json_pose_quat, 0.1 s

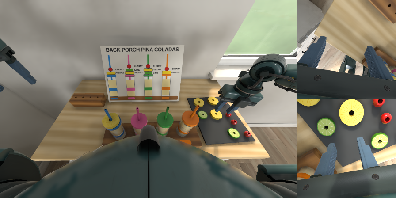R 352 -330 106, 0 0 -100, -23 -97 0, 38. L 338 412 269, -1 0 -100, 42 -91 0, 71. Base. Head 0 50. Camera 106 0 471, 64 0 -77, 0 -100 0
{"right": {"position": [0.352, -0.330, 0.106], "rotation": [0.002, -0.993, 0.118, -0.001], "gripper": 0.038}, "left": {"position": [0.338, 0.412, 0.269], "rotation": [0.001, -0.976, -0.216, 0.003], "gripper": 0.071}, "base": [0.000, 0.000, 0.000], "head": [0.002, 0.872]}

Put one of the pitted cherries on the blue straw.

{"right": {"position": [0.344, -0.380, 0.088], "rotation": [-0.002, -0.992, 0.128, -0.001]}, "left": {"position": [0.339, 0.412, 0.269], "rotation": [0.002, -0.976, -0.216, 0.003]}}
